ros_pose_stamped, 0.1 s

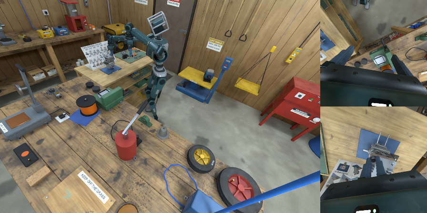R 577 -196 1081, 0 0 -100, 33 94 0, 14. L 389 357 1351, 0 0 -100, 0 100 0, 110. Base. Camera 491 1623 1887, -26 -67 -69, -96 25 12
right_pose: {position: {x: 0.5768, y: -0.1965, z: 1.0809}, orientation: {x: -0.168, y: -0.986, z: -0.001, w: 0.000}}
right_gripper: {position: 0.0137}
left_pose: {position: {x: 0.3895, y: 0.3571, z: 1.3511}, orientation: {x: -0.001, y: 1.000, z: -0.001, w: 0.002}}
left_gripper: {position: 0.1100}
base: {forward: 0.0000, left: 0.0000, turn_left: 0.000}

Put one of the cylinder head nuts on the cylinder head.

right_pose: {position: {x: 0.5778, y: -0.1964, z: 1.0789}, orientation: {x: -0.266, y: -0.964, z: -0.001, w: 0.000}}
right_gripper: {position: 0.0004}
left_pose: {position: {x: 0.3898, y: 0.3569, z: 1.3511}, orientation: {x: -0.001, y: 1.000, z: -0.001, w: 0.002}}
base: {forward: 0.0000, left: 0.0001, turn_left: 0.000}
